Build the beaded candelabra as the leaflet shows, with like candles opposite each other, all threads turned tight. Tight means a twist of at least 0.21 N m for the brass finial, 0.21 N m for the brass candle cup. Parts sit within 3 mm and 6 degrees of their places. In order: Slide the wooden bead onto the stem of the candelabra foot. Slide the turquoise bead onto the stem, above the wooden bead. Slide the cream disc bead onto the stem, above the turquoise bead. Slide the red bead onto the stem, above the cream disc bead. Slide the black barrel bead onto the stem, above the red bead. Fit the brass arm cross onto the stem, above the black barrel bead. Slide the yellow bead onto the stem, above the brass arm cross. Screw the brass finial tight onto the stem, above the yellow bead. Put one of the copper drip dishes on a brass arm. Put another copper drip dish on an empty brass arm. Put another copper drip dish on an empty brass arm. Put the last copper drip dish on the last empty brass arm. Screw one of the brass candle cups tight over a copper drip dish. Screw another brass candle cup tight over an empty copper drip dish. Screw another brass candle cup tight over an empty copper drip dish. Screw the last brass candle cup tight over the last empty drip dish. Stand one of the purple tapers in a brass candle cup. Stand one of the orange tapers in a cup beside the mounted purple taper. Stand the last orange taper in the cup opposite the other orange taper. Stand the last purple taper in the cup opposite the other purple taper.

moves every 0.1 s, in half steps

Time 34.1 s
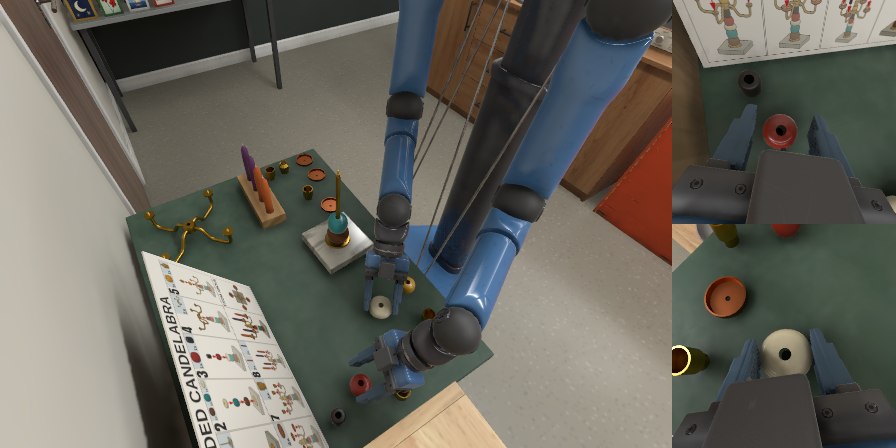C550 R526688343490574434401500515054e545631460 L511681302435575487481500598057e594633376

R491424530500498500500
R488412540500498500500
R485408545500498500500
R482406548500498500500
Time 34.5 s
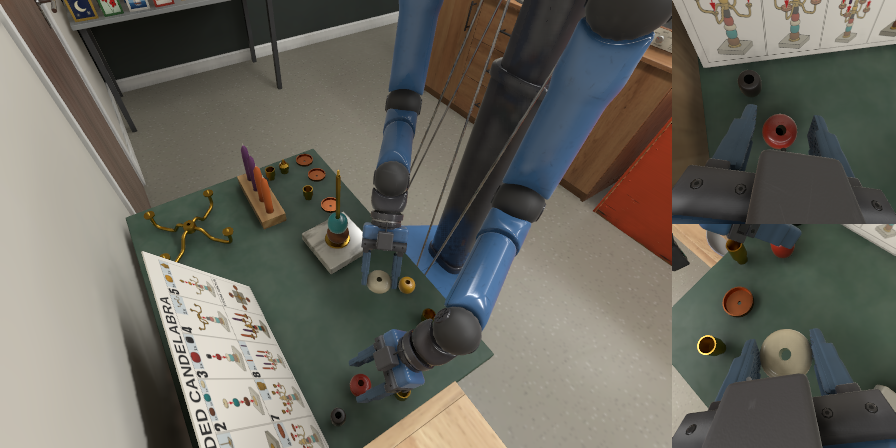C550 R523669352491574433401500514054e546633469 L511681302435575487481500598057e594633376

R480406546
R478408546
R476410547503502500500
R473412550
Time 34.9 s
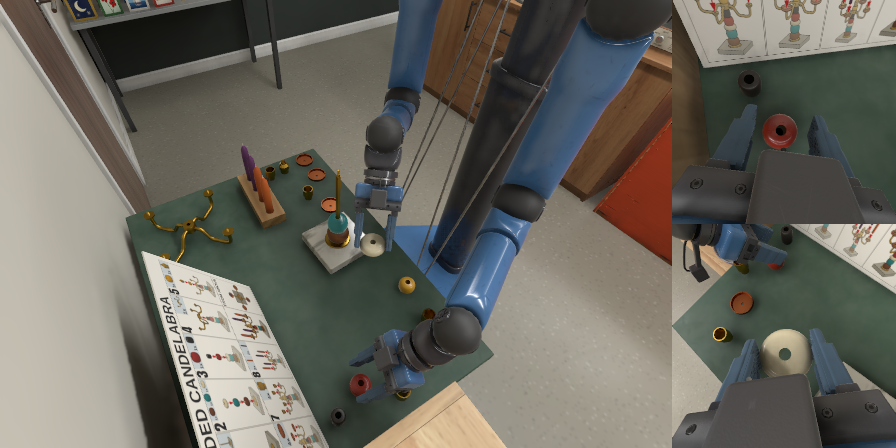C550 R519649362491574434401500514054e546634473 L511681302435575487481500598057e594633376

R468412550503504500500
R464416554
R462422558500504500500
R457430565
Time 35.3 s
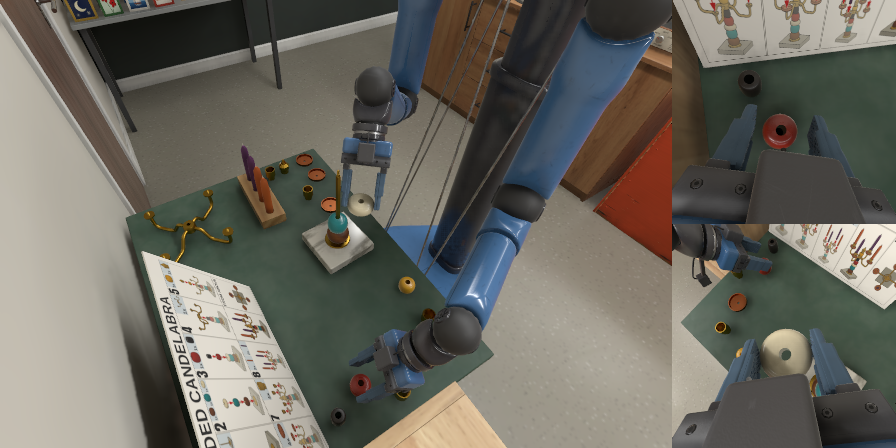C550 R511631374489575435401500516054e543634472 L511681302435575487481500598057e594633376

R457436568
R460448565
R465464559500498500500
R475482543
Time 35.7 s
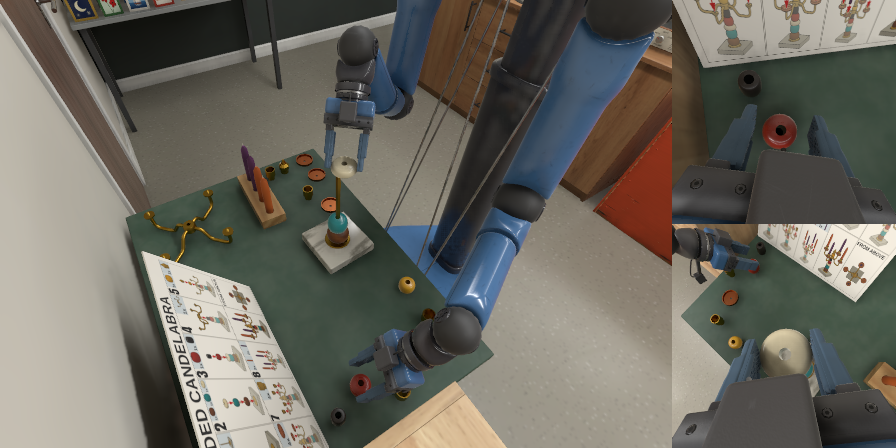C550 R503620389489575434401500516054e540634473 L511681302435575487481500598057e594633376

R487496526
R494510512
R498518504
R500514500
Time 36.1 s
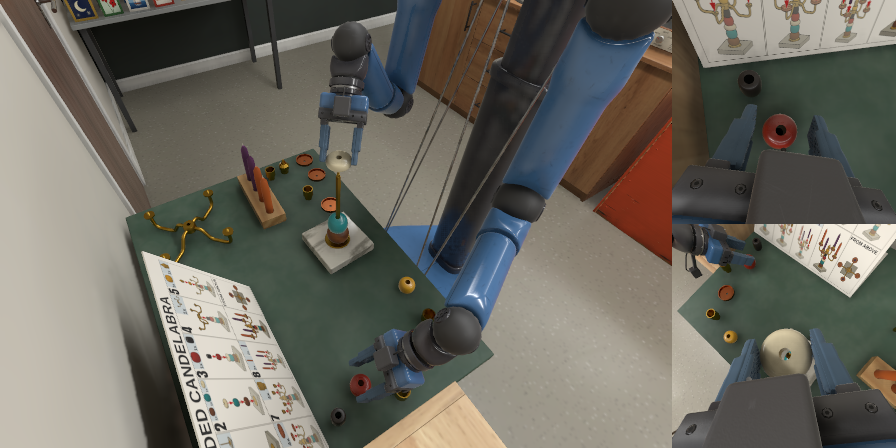C550 R501621392490575434401500516054e541634476 L511681302435575487481500598057e594633376

hold
hold
hold
R500508500498500501500
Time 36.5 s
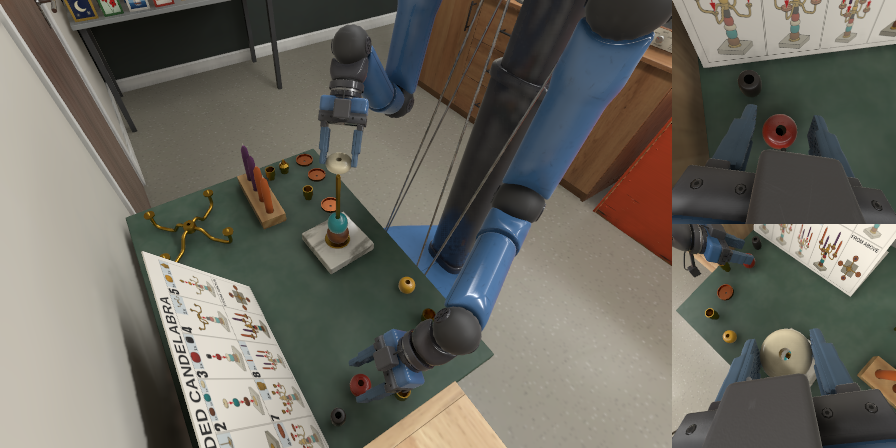C550 R501622392489575434401500516054e542634476 L511681302435575487481500598057e594633376

R500520500
R498528501
R498534501
R500544500
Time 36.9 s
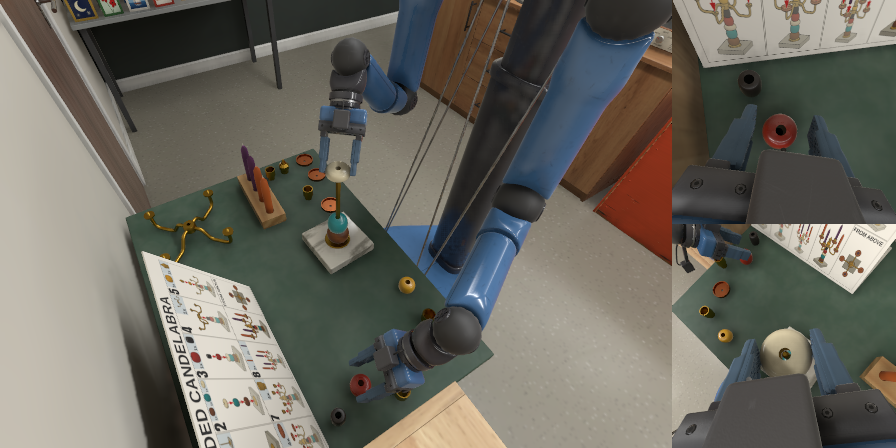C550 R501629392489574434401500516054e545635480 L511681302435575487481500598057e594633376

R500556500
R501568502
R501578502
R501582502
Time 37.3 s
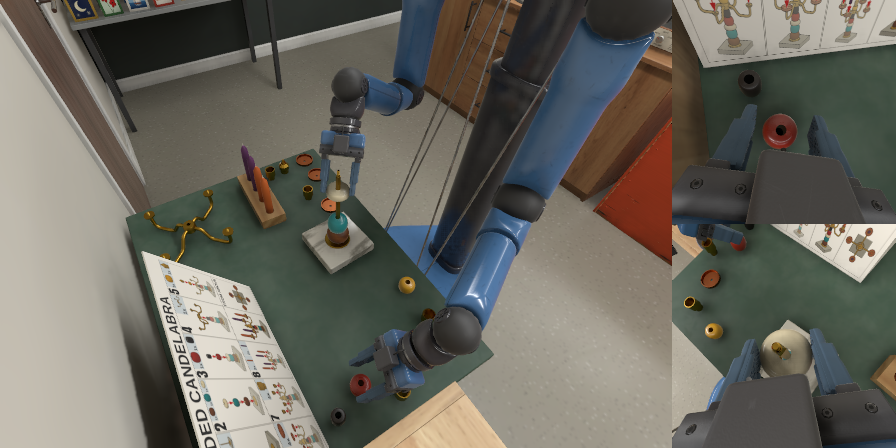C550 R501645392489574434401500516054e550635487 L511681302435575487481500598057e594633376

R500580500
R500572500
R501560502
R501544502
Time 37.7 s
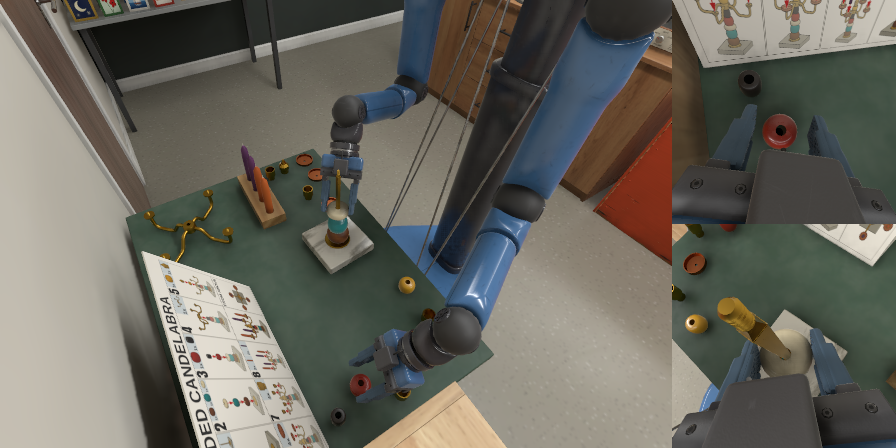C550 R501660392489574434401500516054e554635492 L511681302435575487481500598057e594633376

R500528503
R500512503
hold
R500500500
hold
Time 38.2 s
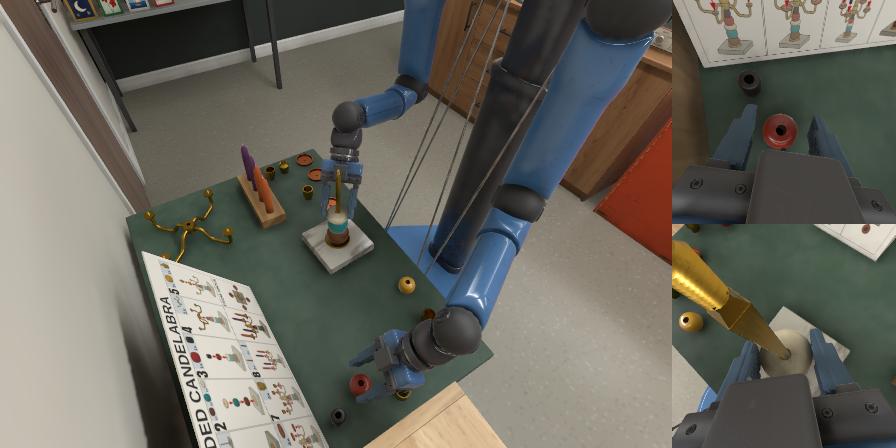C550 R501663392489574434401500516054e555635493 L511681302435575487481500598057e594633376

R501500502500500500515 L500502500
L500510500501500502500
L497520500
R500498500 L497530500
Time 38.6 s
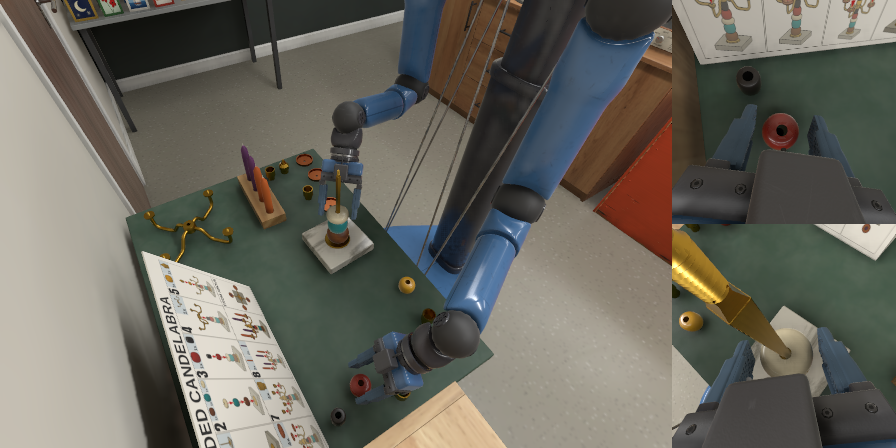C550 R501663392489574434401500516069e555635493 L510685302434574488481500598057e593632376

L498536501
L501532502
L500520500
L500508500
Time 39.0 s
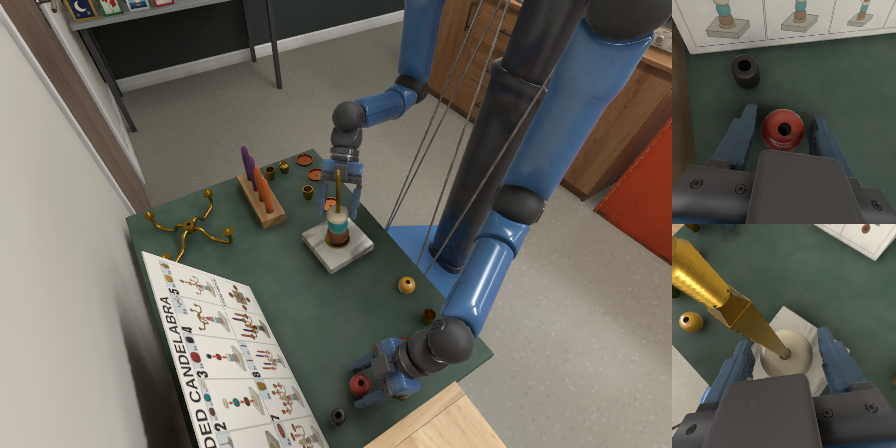C550 R501663392489574434401500516069e555635493 L510690302434574488481500598057e593632375

L500502500500498500500
hold
L501500502500500500481
hold
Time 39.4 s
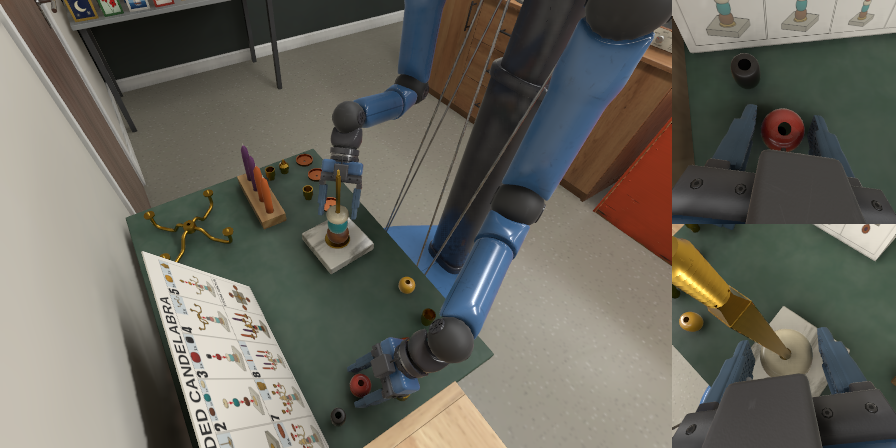C550 R501662392489574434401500516069e555635493 L510691302434574487481500598056e593632375

hold
hold
hold
hold
L500498500500500500492
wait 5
R502488509 L500484500
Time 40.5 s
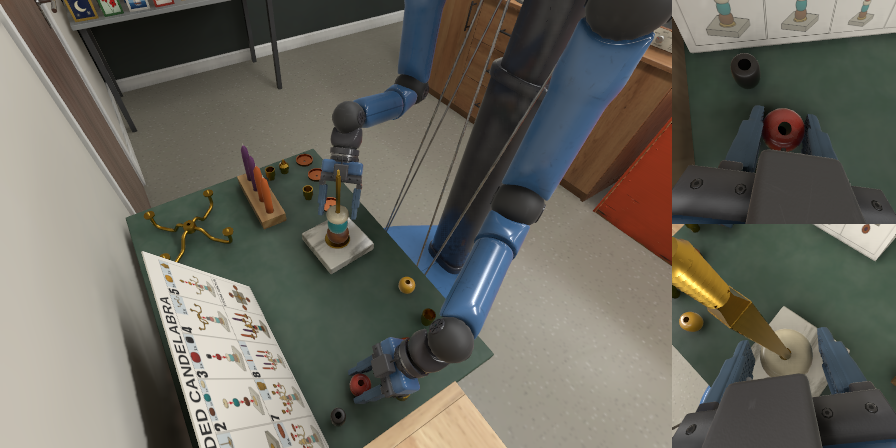C550 R501662392489574434401500516069e555635493 L510691302434574487481500598043e593632375

R505474522497502500500 L501466504
R503458539496510501500 L499444524
R494446553494518502500 L496428547
R473446557496526501500 L492422565
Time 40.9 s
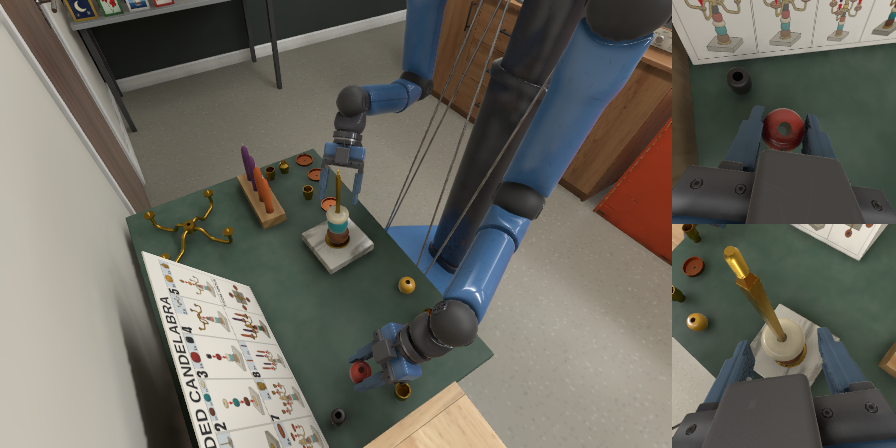C550 R501654400484572433403500523069e560634498 L510679307434574487480500598043e595633380

R450456550497532500500 L489422573
R425470537500532500500 L484428576
R404480527503530500479 L481432579
R397488518503528498500 L479434580
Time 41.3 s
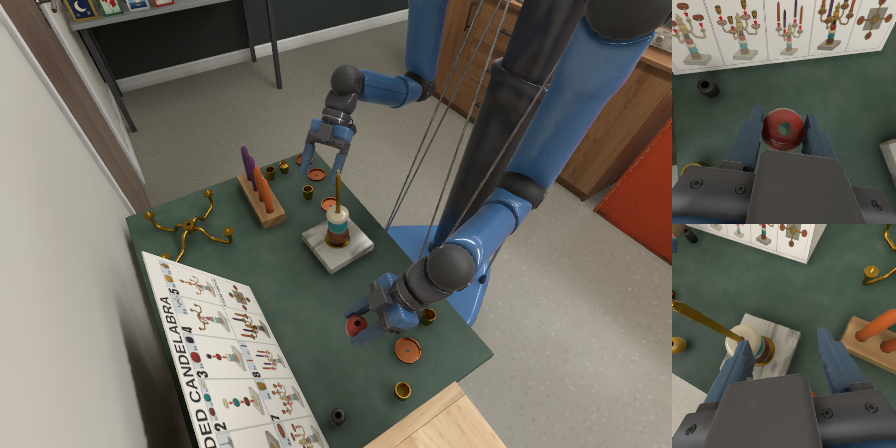C550 R486646409469572438411500545069e559634495 L508663324434574487480500598043e600635389

R393492510505526496500 L478434581
R394496505506522498500 L477434584
R394500502504520499500 L477436584
R396504498504520499500 L479438586
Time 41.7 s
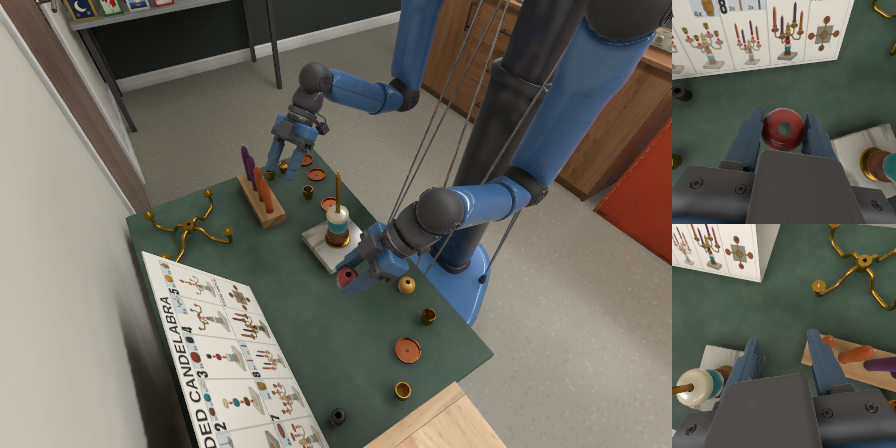C550 R462646411461574446420500559048e546635484 L503649342434574487480500598043e603635392

R395506494503520498500 L479438586
R396510491502520499500 L481440586
R397514489503520500500 L483442588
R400518487501520502500 L484444589
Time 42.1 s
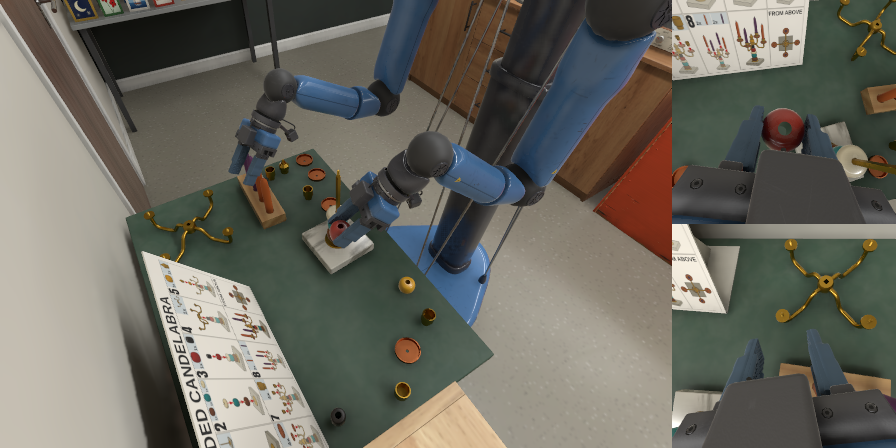C550 R439648409454576454429500571048e530632475 L500636361434574487480500598043e601635393

R401524484500520500500 L487444590
R402532483500520500500 L492446593
R407538482500518503500 L495448593500500497500
R415546480498518504500 L499454585
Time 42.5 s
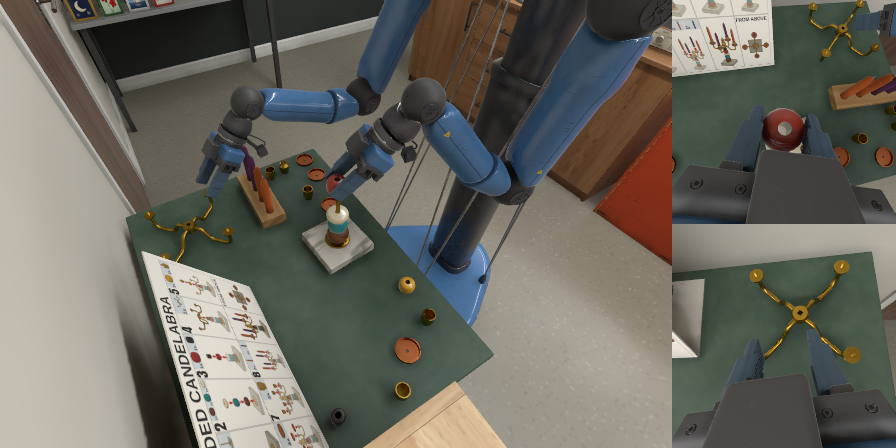C550 R418655406448576461440500580048e516627468 L498624381435574486480500598043e595634394

R427556481498516504500 L503464574502502499500
R450560486500512503500 L504480553
R473558491500506503500 L504492530500502503500
R489546493498502501500 L504508515
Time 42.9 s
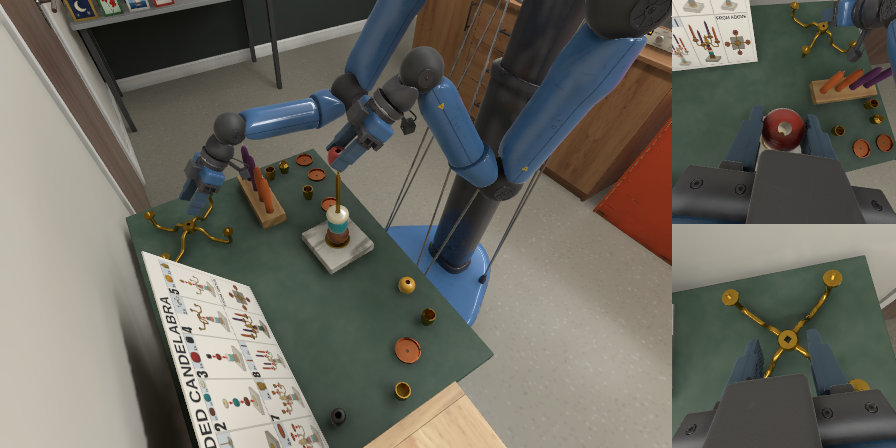C550 R405667403443575465448500585048e508622463 L499619393434574487481500598043e591634396

R499530498 L502518506
R503514500 L500512500
L500504500
hold
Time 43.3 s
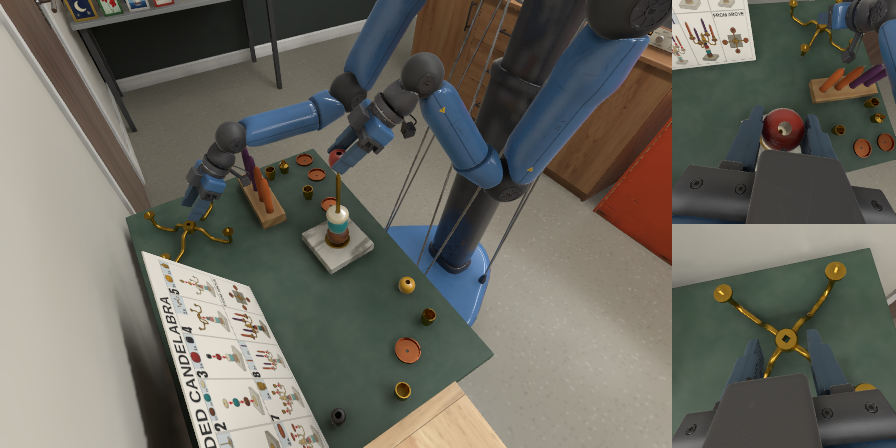C550 R405672403443575465448500585048e508621463 L499621394434574487481500598043e594634396

hold
L500508500498500501500
L500518500500500503500
L500524500500500503500
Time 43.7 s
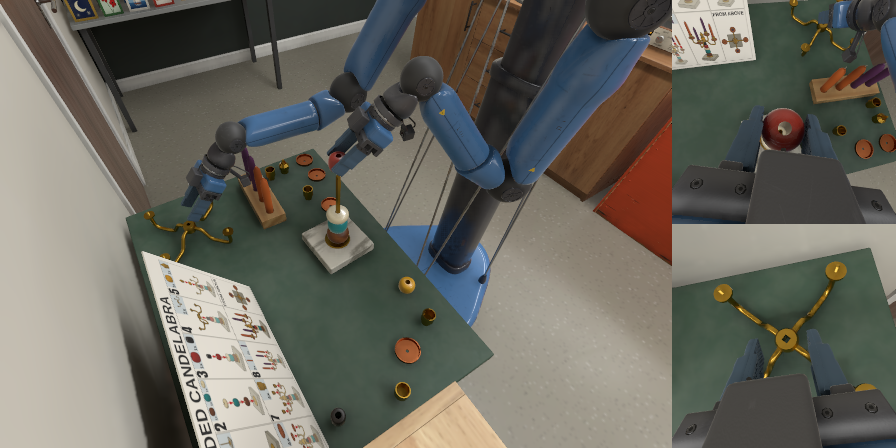C550 R405672403443575465448500585048e508621463 L499623394433573487481500598043e596635395

L500528500
L500538500
L500548500
L500560500
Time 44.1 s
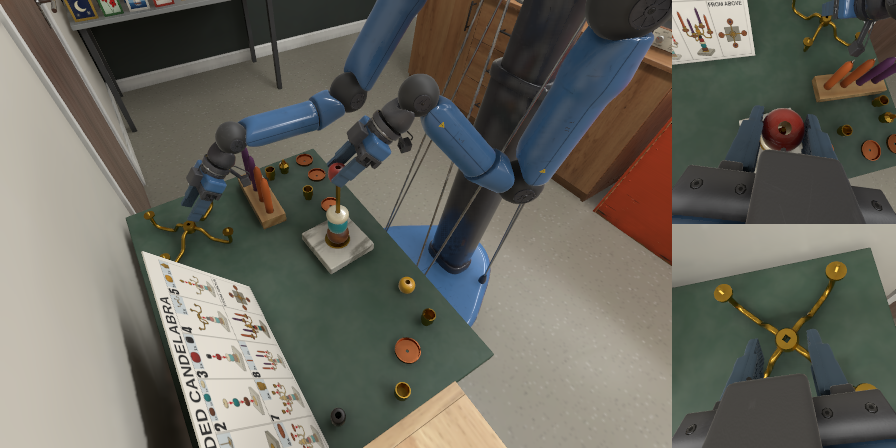C550 R405672403443575465448500585048e508621463 L499632394433573487481500598043e603635395

L501568502
L501572502
L500572500
L500564500
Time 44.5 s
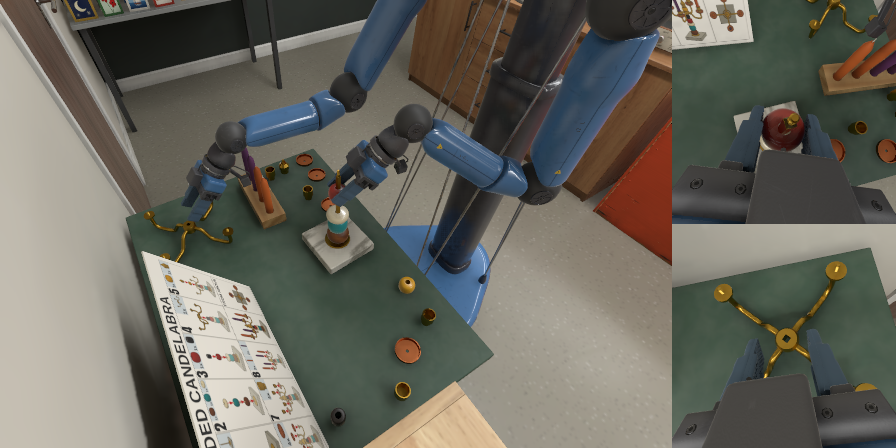C550 R405672403443575465448500585048e508621463 L499648394433573487481500598043e612635394

L500552500
L501538502
L501526502
L500512500
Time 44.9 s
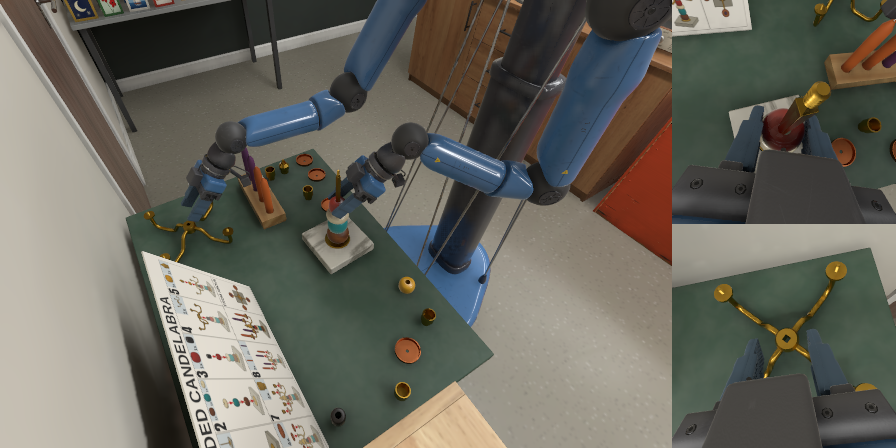C550 R405672403443575465448500585048e508621463 L499657394433573487481500598043e615635393

hold
hold
L500500500500500500514
hold
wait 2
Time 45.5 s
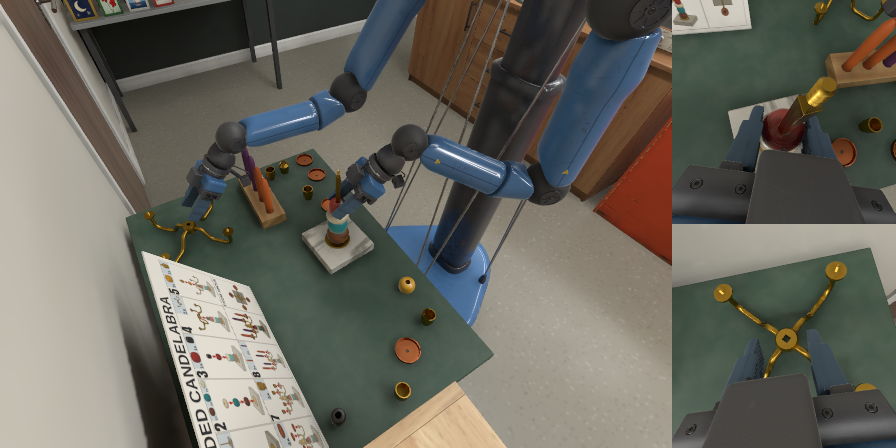C550 R405672403443575465448500585048e508621463 L499657394433573487481500598047e615635393

hold
hold
hold
hold
L508486501
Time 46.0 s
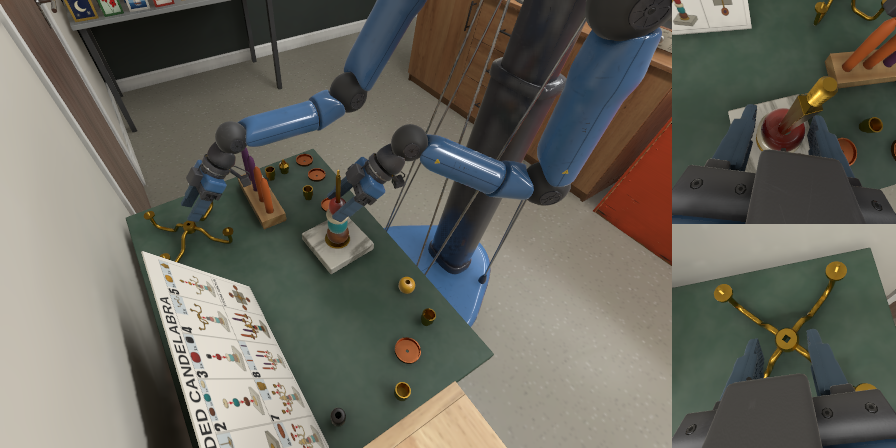C550 R405672403443575465448500585048e508621463 L499657394433573487481500598057e615635393

L517470502
L530460502500498500500
L542456498500498497500
L548466480500496497500
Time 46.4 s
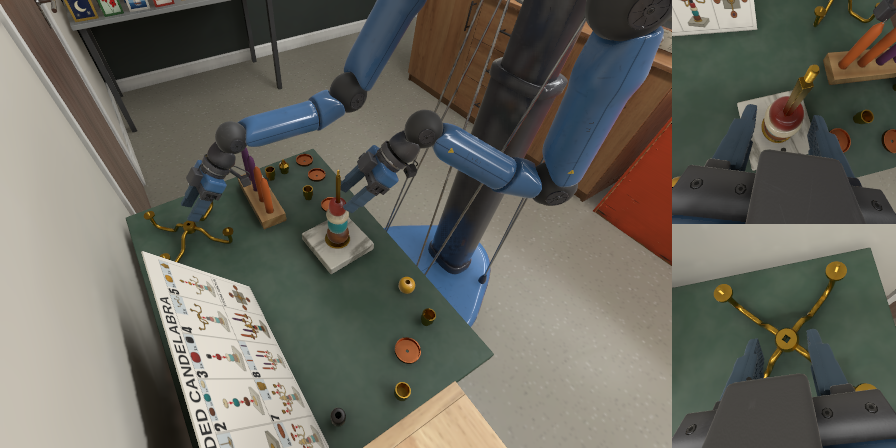C550 R405672403443575465448500585048e508621463 L506648394434573486480500598057e618634393

L547486460500494497500
L540508435500494497500
L530522412500492497486
L517528402500492497500
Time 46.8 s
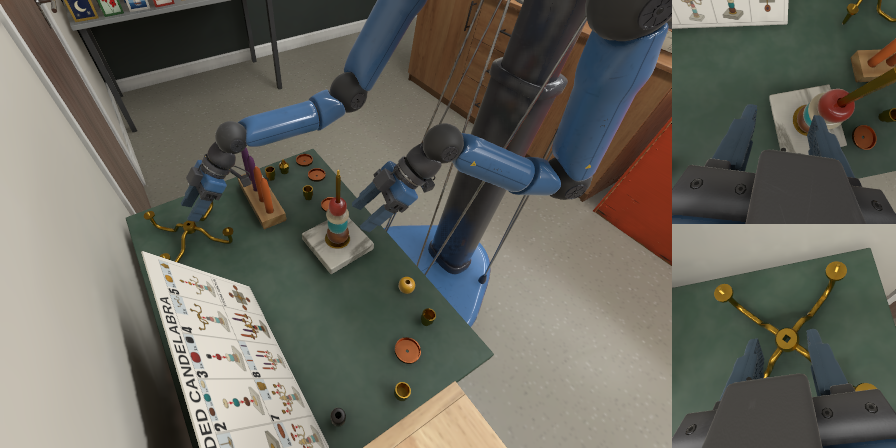C550 R405672403443574465448500585048e508621463 L514650378436575484475500597057e626633396

L507530400500492497500
L502532399499492498500
L496530398498492501500
L493528398500492500500
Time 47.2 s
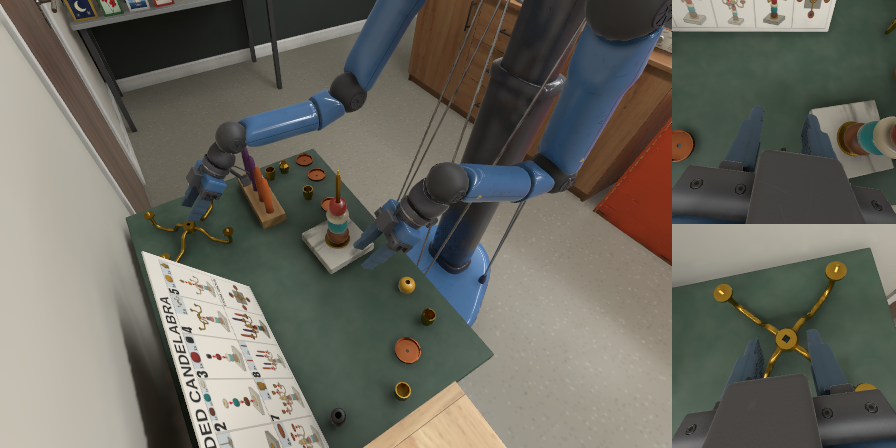C550 R405672403443575465448500585048e508621463 L514657356437575481470499595043e621634401

L491526398499492498500
L489524399499492498500
L486524399500492500500
L485524397498492501500
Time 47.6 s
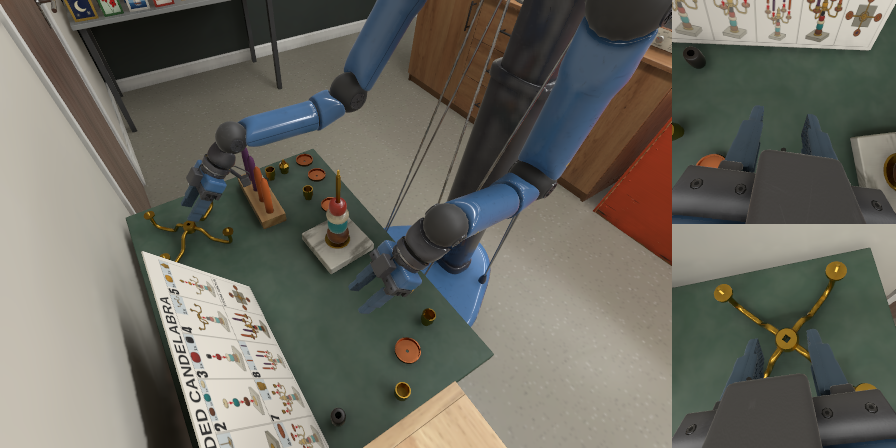C550 R405672403443575465448500585048e508621463 L511663333438576477465499594043e609635397

L483522398497492500500
L482520400499490498500
L479520399500490500500
L476520399498490501500
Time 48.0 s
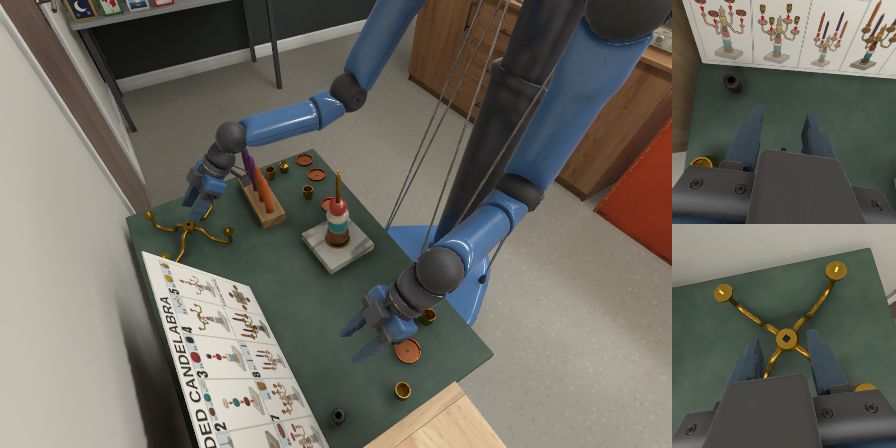C550 R405672403443575465448500585048e508621463 L507668311440575473458499591043e598634386

L476522399498488501500
L474524403500488500500
L475528413500488500500
L479536435498490501500
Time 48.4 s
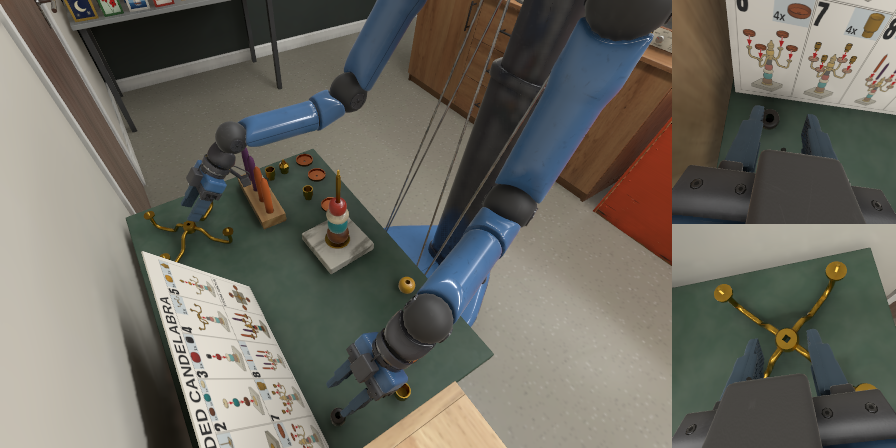C550 R405672403443575465448500585048e508621463 L501674291442575468451499587043e587631373

L486540460498492501500
L492534481
R500498500 L498524497497498500500
L500512503
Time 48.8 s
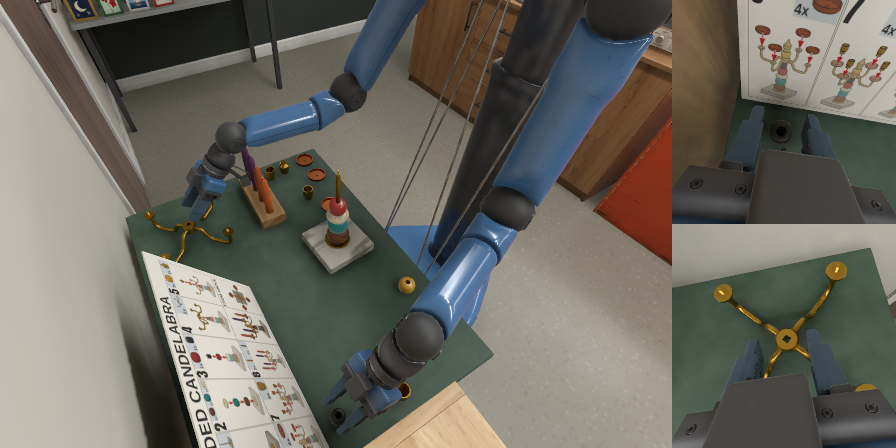C550 R405672403443575465448500585048e508621463 L500681287443574465448500586043e584629369

L500504503
hold
hold
L500510500
L500522500
